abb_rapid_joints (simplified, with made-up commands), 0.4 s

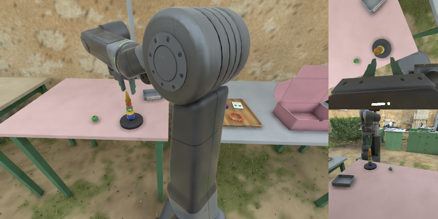R joints -64 17 70 -8 83 65, 353 392 215, 19 10 -98, 0 -100 -10, 40. Torso joints 273. Base. Camera -89 35 510, 74 31 -59, 39 -92 0
MoveAbsJ [-64.3,17.3,70.3,-7.7,82.6,65.4], v10, fine, tool0;
g_MoveTo 40.3;
Set_torso [273.3];
Set_base [0.0,0.0,0.0];

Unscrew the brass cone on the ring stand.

MoveAbsJ [-62.4,22.9,62.5,-4.4,89.9,78.6], v80, fine, tool0;
Set_base [-0.1,0.1,0.0];
